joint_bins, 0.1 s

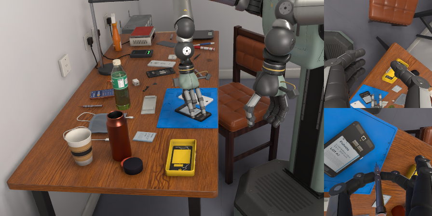R joints 112 32 -123 113 -51 9 86, 497 -99 73, 4 22 -98, 12 97 22, 5, tips 0 -13 129, 23 81 144, 0 10 131, -23 81 144. L joints 139 55 -126 125 -76 15 -26, 472 292 216, 18 0 -98, 98 -1 18, 52, tips 0 36 145, 23 -34 146, 0 -34 146, -23 -34 146. Torso joints 629. Base. Camera 1056 971 770, -33 -80 -49, -90 42 -8

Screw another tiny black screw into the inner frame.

127 135 125 125 138 134 85 0 128 128 128 128 128 128 128 128 128 128 128 128 128 128 128 128 128 128 128 106 128 128 128 128 128 128 128 128 128 128 128 128 128 128 128 128
